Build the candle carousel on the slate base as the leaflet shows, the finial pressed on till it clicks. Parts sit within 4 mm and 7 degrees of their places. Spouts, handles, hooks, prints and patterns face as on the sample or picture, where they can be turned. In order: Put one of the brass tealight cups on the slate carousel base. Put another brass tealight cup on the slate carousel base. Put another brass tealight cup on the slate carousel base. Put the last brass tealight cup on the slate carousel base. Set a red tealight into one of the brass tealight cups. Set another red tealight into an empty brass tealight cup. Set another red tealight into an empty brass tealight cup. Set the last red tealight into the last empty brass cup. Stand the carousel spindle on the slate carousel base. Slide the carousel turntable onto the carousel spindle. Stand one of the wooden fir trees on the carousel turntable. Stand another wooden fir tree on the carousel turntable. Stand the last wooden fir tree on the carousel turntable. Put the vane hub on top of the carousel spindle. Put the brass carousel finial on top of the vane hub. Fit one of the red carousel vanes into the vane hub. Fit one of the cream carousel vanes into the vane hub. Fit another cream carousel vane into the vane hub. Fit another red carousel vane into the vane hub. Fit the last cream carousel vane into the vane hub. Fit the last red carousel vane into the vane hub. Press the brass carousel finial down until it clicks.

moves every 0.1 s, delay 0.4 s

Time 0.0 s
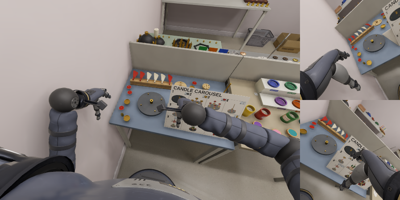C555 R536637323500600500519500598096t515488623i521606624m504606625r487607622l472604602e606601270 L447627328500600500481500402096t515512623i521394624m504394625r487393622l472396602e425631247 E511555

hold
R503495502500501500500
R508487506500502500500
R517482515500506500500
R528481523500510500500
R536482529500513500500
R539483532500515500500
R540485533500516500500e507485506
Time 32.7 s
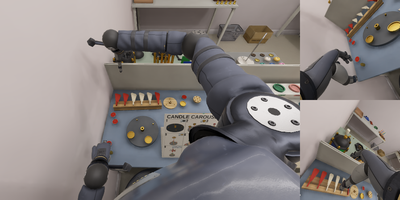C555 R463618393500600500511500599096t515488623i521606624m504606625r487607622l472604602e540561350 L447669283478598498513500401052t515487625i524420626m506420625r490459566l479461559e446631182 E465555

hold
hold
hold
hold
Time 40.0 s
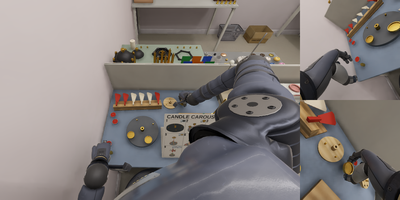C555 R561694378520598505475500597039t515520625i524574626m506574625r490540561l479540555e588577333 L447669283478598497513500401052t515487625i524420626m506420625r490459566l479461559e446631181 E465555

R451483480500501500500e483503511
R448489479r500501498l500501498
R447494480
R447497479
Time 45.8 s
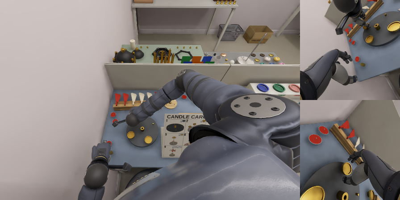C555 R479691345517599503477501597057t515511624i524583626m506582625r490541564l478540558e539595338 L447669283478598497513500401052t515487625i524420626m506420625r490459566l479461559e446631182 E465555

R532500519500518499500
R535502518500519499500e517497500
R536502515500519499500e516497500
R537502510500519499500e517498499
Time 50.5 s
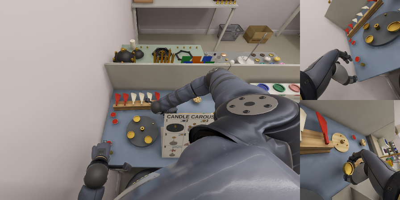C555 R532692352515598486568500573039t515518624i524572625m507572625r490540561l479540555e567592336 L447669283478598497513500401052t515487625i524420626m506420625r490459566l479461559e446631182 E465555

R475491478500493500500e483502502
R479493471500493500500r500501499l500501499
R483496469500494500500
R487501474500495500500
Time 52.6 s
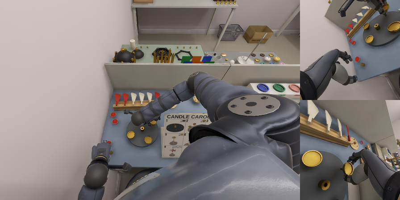C555 R506688337517598490550500586039t515518624i524572625m506572625r490543556l478542551e551598336 L447669283478598498513500401052t515487625i524420626m506420625r490459566l479461559e446631182 E465555

R500505500
R500506500
R500507500
R500506499e496501499
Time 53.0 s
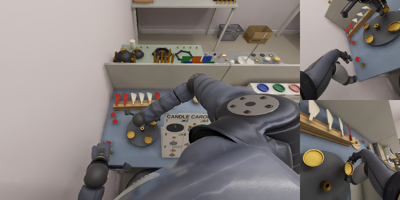C555 R506690337516598491550500586039t515518624i524572625m506572625r490543556l478542551e550599335 L447669283478598497513500401052t515487625i524420626m506420625r490459566l479461559e446631182 E465555

R500504499
hold
hold
hold
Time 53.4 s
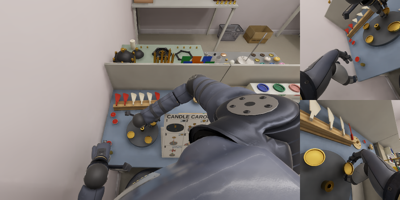C555 R505693338516598491550500587039t515518624i524572625m506572625r490543556l478542551e550600335 L447669283478598497513500401052t515487625i524420626m506420625r490459566l479461559e446631182 E465555

Rt500508499i500495499m500497499
Rt499500500i500499500m500499500
Rt500498500i500501500m500501500
Rt500497500i500503500m500503500
Rt501497500i500504500m500504500
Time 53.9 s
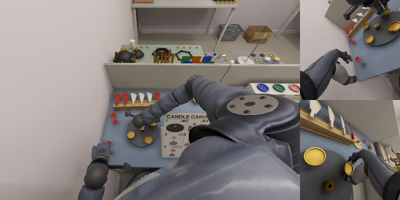C555 R506694337516598491550500587039t515518624i524572625m506572625r490543556l478542551e549600335 L447669283478598497513500401052t515487625i524420626m506420625r490459566l479461559e446631181 E465555

Rt501496500i500507500m500506500r500499502l500499501
Rt500498500i500505500r500497503l501498505
Rt500499500r500499505l500499503
Rr500499503l501498503
Rr500500502l501498503
R500496500m501500500r500500502
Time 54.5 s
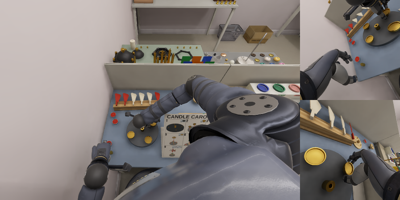C555 R506694337516598491550500587051t515513624i524579626m506578625r490542557l478541552e549600335 L447669283478598497513500401052t515487625i524420626m506420625r490459566l479461559e446631182 E465555

R500488500r500500502
R497483501r500500502l500500502
R491485503500498500500r500500502
R483489505500493501500r500500502
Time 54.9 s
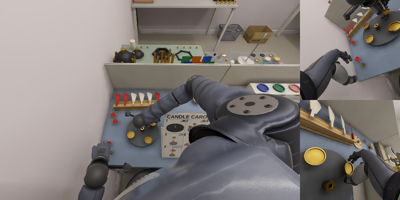C555 R506694337516598491550500587052t515513624i524580626m506580625r490541561l479538557e549600335 L447669283478598498513500401052t515487625i524420626m506420625r490459566l479461559e446631182 E465555

R476492506501488501500r500500502l500501501
R472495507501484502500e484494505
R468497508501482502500
R466498508501481503500
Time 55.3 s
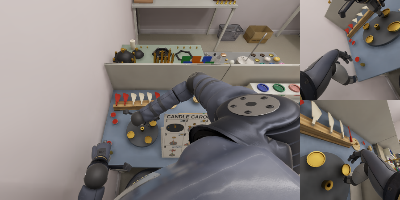C555 R503688338515598491548500588052t515513624i524580626m507580625r490541564l479538559e549598336 L447669283478598498513500401052t515487625i524420626m506420625r490459566l479461559e446631182 E465555

R466500508500481503500
R467501509500481503500
R466501509501481503500
R466501509501481503500e484494502
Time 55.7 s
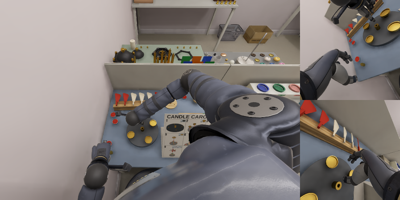C555 R488686342514599496522500597052t515513624i524580626m507580625r490541565l478539560e542596338 L447669283478598497513500401052t515487625i524420626m506420625r490459566l479461559e446631182 E465555

R466502509500481503500e484493502
R466502509499481503500
R466502508499481503500
R467503509500481503500
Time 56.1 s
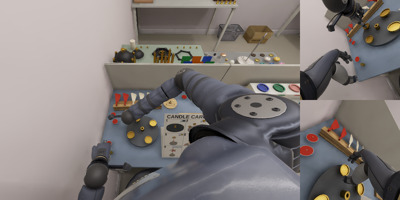C555 R474686346511599501494500600052t515513624i524580626m507580625r490541565l478539560e535594339 L447669283478598498513500401052t515487625i524420626m506420625r490459566l479461559e446631182 E465555

R467503509500481503500
R467503509499481503500e484496499
R466504509498481503500e482495498
R467505509498481503500e481497496
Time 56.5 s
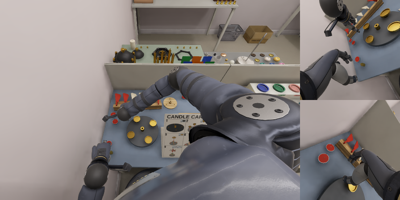C555 R461688349507600502469501595052t515513624i524580626m507580625r490541565l478539560e531593339 L447669283478598498513500401052t515487625i524420626m506420625r490459566l479461559e446631182 E465555

R469506509499482502500
R474507507499485502500
R480508505499490502500
R488507503500495501500
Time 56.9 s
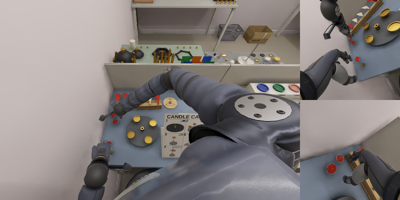C555 R446689353503600501444501583052t515513624i524580626m507580625r490541565l479539560e524591338 L447669283478598498513500401052t515487625i524420626m506420625r490459566l479461559e446631182 E465555

R495503501500498501500
hold
hold
R501500500
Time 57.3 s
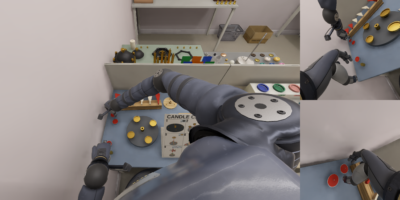C555 R436693356501600500429500570052t515513624i524580626m507580625r490541565l479539560e514593334 L447669283478598498513500401052t515487625i524420626m506420625r490459566l479461559e446631181 E465555

hold
hold
hold
hold
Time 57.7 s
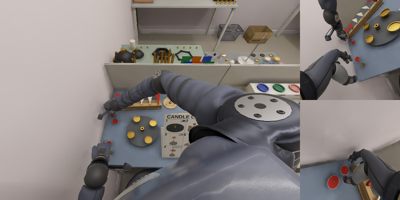C555 R435693356500600500428500570052t515513624i524580626m507580625r490541565l479539560e514593334 L447669283478598498513500401052t515487625i524420626m506420625r490459566l479461559e446631182 E465555

hold
R500508500t500504500i499498500m500499500
R501515500t500508499i499496499m500496499r500500499l500500498
R500518499t500503500i500498500m500498500r500499500l501500500
R500516500t500498500i500501500m500501500
R500510499r500500501l500500501
Rm500501500
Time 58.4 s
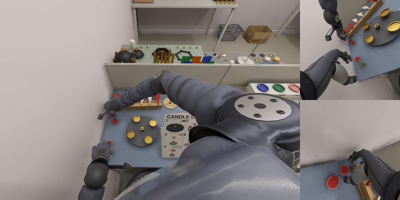C555 R435695356500600500428500570049t515515624i524579626m507579625r490541565l478539560e513595332 L447669283478598498513500401052t515487625i524420626m506420625r490459566l479461559e446631182 E465555

hold
hold
Rt500505500i500495500m500495500
hold
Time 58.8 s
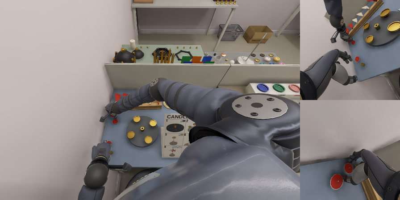C555 R436701356500600500428500570048t515516624i523579625m507579625r491540566l479539560e512598329 L447669283478598498513500401052t515487625i524420626m506420625r490459566l479461559e446631182 E465555

Ri500495500m500495500
Rt500504500i500495500m500496500
Ri500495500m500496500
Rt500503500i500495500m500496500
Rt500500501i500495500m500496500
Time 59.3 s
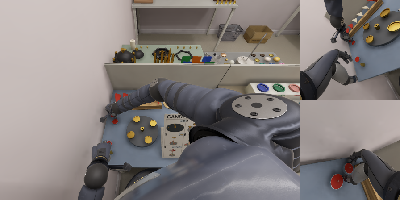C555 R436701356500600500428500570042t515518624i523575625m507575625r491540566l479539560e512598329 L447669283478598498513500401052t515487625i524420626m506420625r490459566l479461559e446631182 E465555

Rt500501500i500499500m499500500
Rt501506499i500499500m500499500r500500499l500500499
Rt501511498i500498499m500498499r500500497l501500497
Rt501512497i499495498m500495498
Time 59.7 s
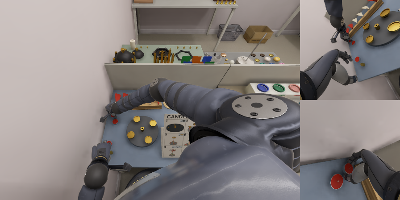C555 R436701356500600500428500570034t515520625i523569626m507570625r491540566l479539560e512598329 L447669283478598498513500401052t515487625i524420626m506420625r490459566l479461559e446631182 E465555

Rt501510498r500500497l501501497
R501495500t500511498i499493499m500493498r499500497
R503487499l500500498e506489512
R512481497500504500500m500494499r500500497l500500498
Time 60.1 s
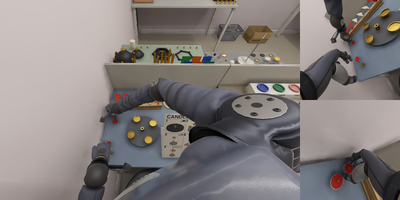C555 R436701356500600500428500570032t515523624i524569625m506570625r491540563l479539557e512598329 L447669283478598498513500401052t515487625i524420626m506420625r490459566l479461559e446631182 E465555

R524480493500509499500
R536480491500514500500t501512498r500501497l500501498
R544480488500517500500e540492517
R549483486500518500500e540493513
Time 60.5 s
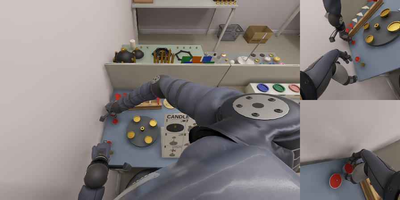C555 R437697356500600500429500570032t515522624i523568625m507569625r490540561l479540555e513596331 L447669283478598498513500401052t515487625i524420626m506420625r490459566l479461559e446631182 E465555

R550485486499518500500r500501498l500501498e539494509
R549489486499518500500
R547492486500517499500
R539497488500514499500r499502499
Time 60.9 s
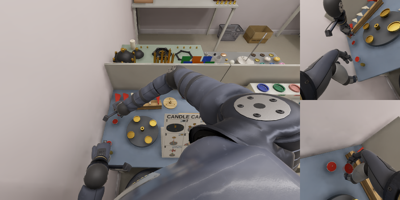C555 R452688352500600501445499584032t515522624i523569626m507569625r490541558l478541553e528592339 L447669283478598497513500401052t515487625i524420626m506420625r490459566l479461559e446631181 E465555

R528503492499509499500
R516505496499505499500
R506503499
R501501499500500500500
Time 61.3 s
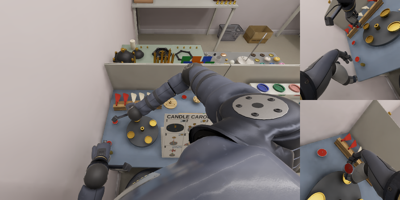C555 R474683345500600501470499595032t515522624i523569626m507569625r490542556l478542551e547591341 L447669283478598498513500401052t515487625i524420626m506420625r490459566l479461559e446631182 E465555

hold
R500500500
hold
hold
